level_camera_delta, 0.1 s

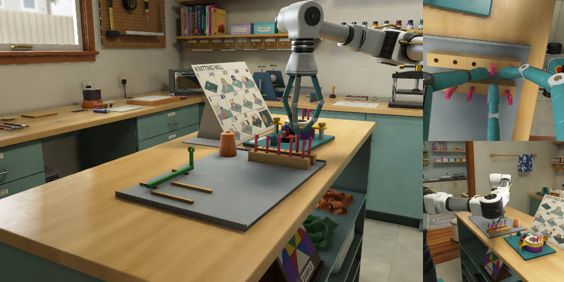R 237 209 1036, 0 100 0, 55 0 -84, 18, tips 0 -15 199, 13 8 199, -13 8 200. Camera 311, 0 23 97, 100 1 0

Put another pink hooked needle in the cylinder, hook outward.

R500503501500500500501i500499500m501500500
